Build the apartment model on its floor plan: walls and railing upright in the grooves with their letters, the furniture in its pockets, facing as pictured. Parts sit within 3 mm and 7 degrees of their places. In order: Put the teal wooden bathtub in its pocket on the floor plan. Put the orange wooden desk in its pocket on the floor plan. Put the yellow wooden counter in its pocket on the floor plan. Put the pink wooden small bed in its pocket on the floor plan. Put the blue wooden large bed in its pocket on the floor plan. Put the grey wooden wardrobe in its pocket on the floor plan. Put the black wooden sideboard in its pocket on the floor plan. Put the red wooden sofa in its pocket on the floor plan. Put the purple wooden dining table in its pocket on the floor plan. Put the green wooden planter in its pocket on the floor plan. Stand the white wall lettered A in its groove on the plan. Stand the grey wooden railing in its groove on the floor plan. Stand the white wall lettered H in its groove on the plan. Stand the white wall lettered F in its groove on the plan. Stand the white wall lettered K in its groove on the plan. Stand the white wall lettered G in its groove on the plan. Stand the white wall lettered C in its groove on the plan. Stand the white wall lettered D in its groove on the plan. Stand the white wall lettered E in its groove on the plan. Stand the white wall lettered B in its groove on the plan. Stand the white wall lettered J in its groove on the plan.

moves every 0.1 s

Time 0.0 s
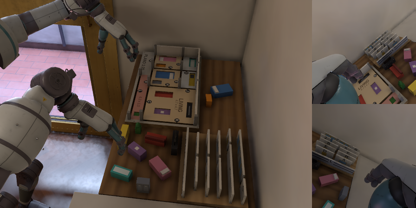C544 R456696414500600500595500468119t521486652i530630654m506630655e382664319 L459685518500600500405500532119t521514652i530370654m506370654e393686619

hold
B501498500
B504493500
B507487500
B511480500
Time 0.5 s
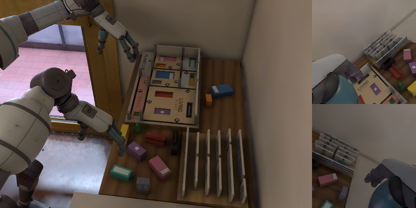C544 R456696412500600500595500468119t521486652i530630654m506630655e382664317 L459685516501600500405501532119t521514652i530370654m506370654e394686616

B514473499
B517468499
B518465500
B519463500
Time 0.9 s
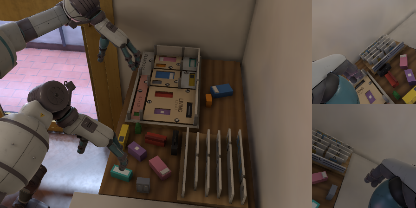C544 R458696398500600500595500468119t521486652i530630654m506630655e384664303 L462685502501600500405500532119t521514652i530370654m506370654e396686602

B520463500
B519464499
B518467500
B516470500
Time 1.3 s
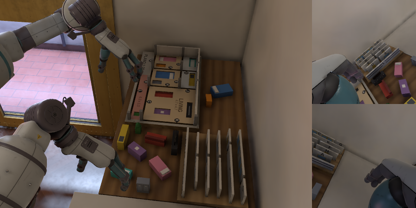C544 R461697381500600500595500468119t521486652i530630654m506630655e386664287 L464685485500600500405500532119t521514652i530370654m506370654e399686586

B513475500
B509481499
B506489500
hold
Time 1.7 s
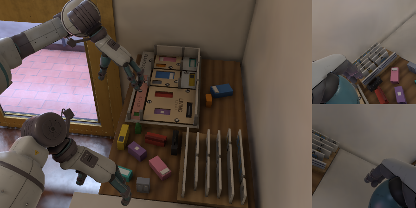C544 R462697372500600501595500468119t521486652i530630654m506630655e388664278 L466685475500600501405500532119t521514652i530370654m506370654e400686577

hold
hold
hold
hold
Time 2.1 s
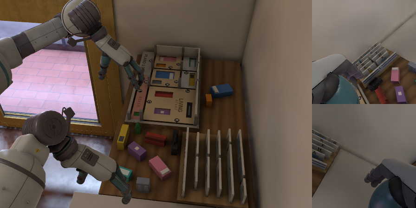C544 R462696373500600500595500468119t521486652i530630654m506630655e388664278 L466685477501600500405501532119t521514652i530370654m506370654e400686577

hold
hold
hold
hold
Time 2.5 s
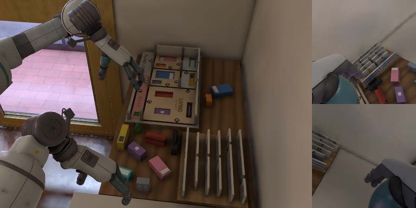C544 R462696373500600500595500468119t521486652i530630654m506630655e388664278 L466685476501600500405500532119t521514652i530370654m506370654e400686577

hold
L500501498
L501502496499500500500
L502504494
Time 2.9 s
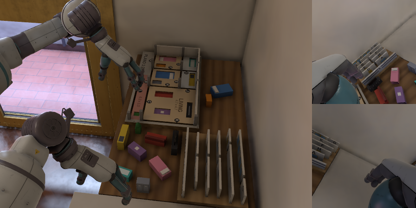C544 R462696373500600500595500468119t521486652i530630654m506630655e388664278 L466685475501600500405501532119t521514652i530370654m506370654e400686577

L503505492498500500500e504502497
L503507490498500500500e506503495
L504508487497500501500e506504497
L504510484497500501500e508501495
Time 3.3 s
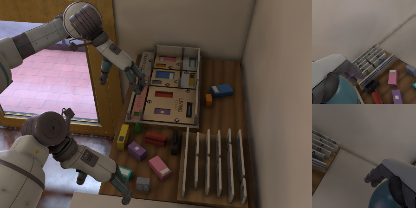C544 R462696373500600500595500468119t521486652i530630654m506630655e388664278 L467688472500600497405501532119t521514652i530370654m506370654e402687576

L504511482497500501500e509501495
L504512480497500500500e509501495
L504512478496500500500e509500495
L504513477496500501500e509499496
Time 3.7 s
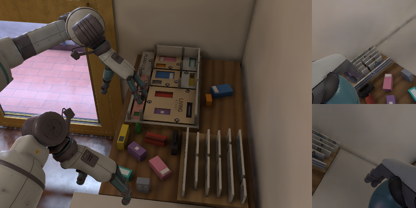C544 R462696373500600500595500468119t521486652i530630654m506630655e388664278 L469692464499600493405501532119t521514652i530370654m506370654e406687574

L504514476496500501500e510499495
L503515475496501501500e510498495
L502515474495501501500e510497494
L501515475496501501500e510496495
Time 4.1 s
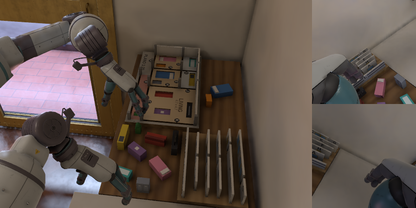C544 R462697373500600500595500468119t521486652i530630654m506630655e388664278 L470698453497599488405501533119t521514652i530370654m506370654e411687571

L500516475496501501500e510495494
L499516475496501501500e510494494
L499516476496500501500e510494494
L498516478497500501500e510494494
